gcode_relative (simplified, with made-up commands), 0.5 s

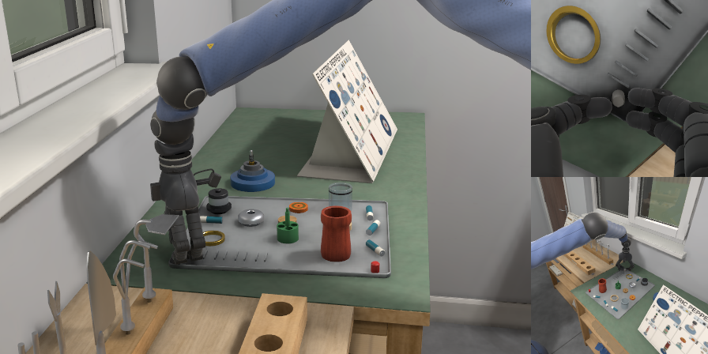R 646 -854 15, 1 0 -100, 12 99 1, 18, tips 0 -21 159, 15 19 160, -15 20 160. Base. Camera 1051 274 647, -43 -82 -37, -88 48 -3

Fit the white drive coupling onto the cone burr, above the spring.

G91 G1 X0.0 Y0.0 Z0.0 A0.0 B0.0 C0.0 S4.8
M100 (thumb) 0.0 3.3 0.0
M100 (index) 0.0 -4.0 0.1
M100 (middle) 0.0 -3.8 0.0
